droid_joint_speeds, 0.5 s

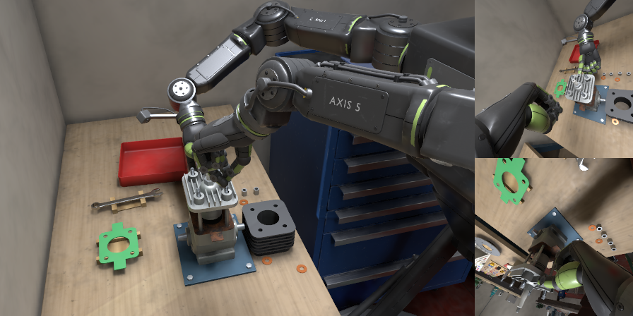R joints 86 67 -111 83 151 -65 78, 453 -250 151, -3 100 2, -2 2 -100, 3, tips 31 20 127, 19 33 77, 6 44 74, -10 40 66, -22 39 59. L joints 115 16 -106 95 97 -47 28, 477 -78 281, 0 1 -100, -60 80 0, 0, tips 16 -46 119, 25 -50 125, 4 -45 122, -10 -43 56, -22 -42 51. Torso joints 431. Base. Camera 666 440 706, -31 -76 -57, -93 38 0

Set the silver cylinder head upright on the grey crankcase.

[-0.16, -0.01, 0.14, -0.04, -0.05, 0.00, -0.01, 0.94, 0.000, 0.000, 0.000, 0.000, 0.000, 0.000, 0.000, 0.000, 0.000, 0.000, 0.000, 0.000, 0.000, 0.000, 0.000, 0.00, 0.00, 0.00, 0.00, 0.00, 0.00, 0.00, 1.00, 0.004, -0.028, -0.011, -0.004, 0.015, -0.007, 0.000, 0.014, -0.009, 0.000, 0.003, 0.008, 0.001, 0.003, 0.008, 0.000, 0.000, 0.000, 0.000]
